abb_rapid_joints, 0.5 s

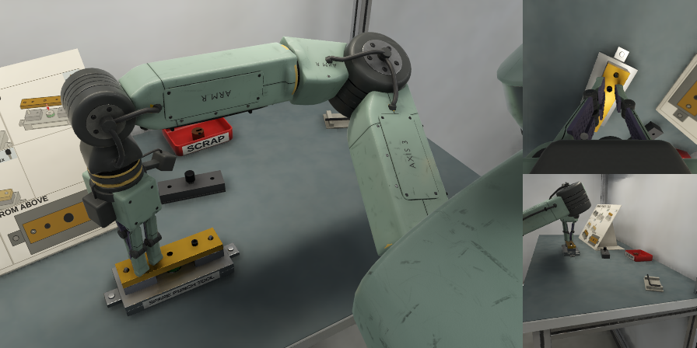R joints 34 114 -73 113 -61 95 158, 583 195 72, 0 0 -100, 96 27 0, 16. Torso joints 573. Base. Camera 113 305 587, 63 -44 -64, -58 -81 -2
MoveAbsJ [34.4,114.1,-72.7,112.9,-61.1,95.4,158.1], vmax, fine, tool0;
g_MoveTo 16.0;
Set_torso [573.1];
Set_base [0.0,0.0,0.0];

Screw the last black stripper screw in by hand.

MoveAbsJ [31.4,106.7,-68.0,112.9,-65.7,103.1,102.4], vmax, fine, tool0;
Set_torso [571.8];
